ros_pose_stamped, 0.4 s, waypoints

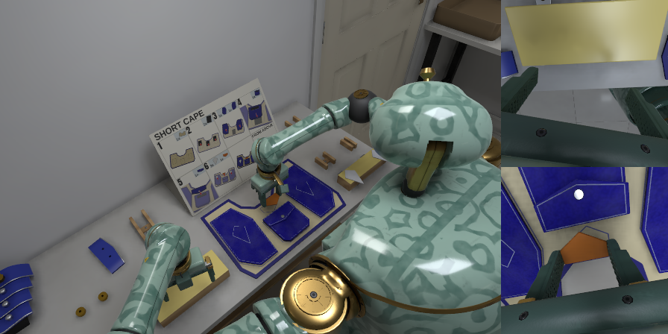R 478 -5 853, -1 0 -100, -1 100 0, 55. L 372 358 915, -1 0 -100, -27 -96 0, 110. Base. Camera -51 420 1746, 56 -38 -74, -63 -78 -8
right_pose: {position: {x: 0.4778, y: -0.0047, z: 0.8534}, orientation: {x: 0.003, y: -1.000, z: 0.001, w: 0.004}}
right_gripper: {position: 0.0551}
left_pose: {position: {x: 0.3715, y: 0.3579, z: 0.9147}, orientation: {x: -0.990, y: 0.139, z: 0.006, w: 0.001}}
left_gripper: {position: 0.1098}
base: {forward: 0.0000, left: 0.0000, turn_left: 0.000}

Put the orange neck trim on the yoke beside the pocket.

right_pose: {position: {x: 0.4815, y: 0.0026, z: 0.8432}, orientation: {x: 0.003, y: -1.000, z: -0.002, w: 0.001}}
right_gripper: {position: 0.0502}
left_pose: {position: {x: 0.3713, y: 0.3578, z: 0.9148}, orientation: {x: -0.990, y: 0.139, z: 0.006, w: 0.000}}
